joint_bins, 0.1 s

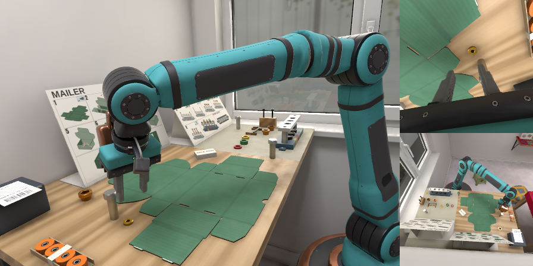R joints -50 13 85 -18 78 77, 599 526 75, 29 -14 -95, 41 91 -1, 44. Camera 228 881 331, 46 -85 -27, -89 -46 -7

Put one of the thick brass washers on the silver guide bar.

128 128 129 128 127 128 101
